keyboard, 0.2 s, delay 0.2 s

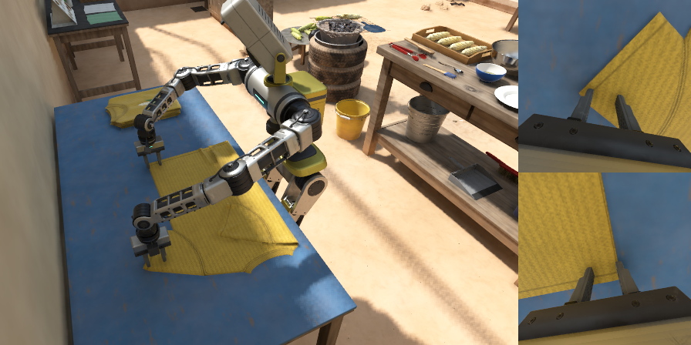R -458 980 1201, 0 100 0, -90 0 -44, 40. L -340 980 704, -2 100 -1, 90 2 44, 40. Base. Camera 1795, 0 65 76, 100 0 0

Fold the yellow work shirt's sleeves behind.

R> d1 x7 L> d1 w1 x7
